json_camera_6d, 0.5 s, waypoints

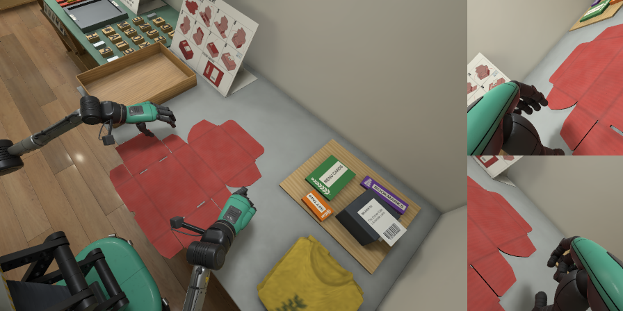R 14 153 696, 18 23 96, 46 -88 12, 24, tips 16 19 107, 17 74 107, 6 43 74, -10 41 66, -21 39 60. L -249 -92 824, 26 34 91, -90 42 10, 69, tips 15 -5 125, 21 -89 126, 4 -89 125, -12 -90 122, -28 -92 108. Base. Camera 734, 4 -52 -85
{"right": {"position": [0.014, 0.153, 0.696], "rotation": [-0.867, -0.420, 0.267, 0.463, -0.878, 0.124], "gripper": 0.024, "thumb": [0.016, 0.019, 0.107], "index": [0.017, 0.074, 0.107], "middle": [0.006, 0.043, 0.074], "ring": [-0.010, 0.041, 0.066], "little": [-0.021, 0.039, 0.060]}, "left": {"position": [-0.249, -0.092, 0.824], "rotation": [0.351, 0.840, -0.414, -0.901, 0.424, 0.096], "gripper": 0.069, "thumb": [0.015, -0.005, 0.125], "index": [0.021, -0.089, 0.126], "middle": [0.004, -0.089, 0.125], "ring": [-0.012, -0.090, 0.122], "little": [-0.028, -0.092, 0.108]}, "base": [0.000, 0.000, 0.000]}

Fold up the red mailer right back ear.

{"right": {"position": [-0.008, 0.147, 0.711], "rotation": [-0.998, 0.048, -0.039, -0.059, -0.941, 0.332], "gripper": 0.021, "thumb": [0.017, 0.021, 0.106], "index": [0.017, 0.072, 0.107], "middle": [0.006, 0.044, 0.075], "ring": [-0.010, 0.040, 0.066], "little": [-0.022, 0.039, 0.060]}, "left": {"position": [-0.232, -0.017, 0.789], "rotation": [-0.236, 0.850, -0.471, -0.970, -0.175, 0.170], "gripper": 0.069, "thumb": [0.015, -0.005, 0.125], "index": [0.021, -0.089, 0.126], "middle": [0.004, -0.088, 0.125], "ring": [-0.012, -0.090, 0.122], "little": [-0.027, -0.092, 0.108]}, "base": [0.000, 0.000, 0.000]}
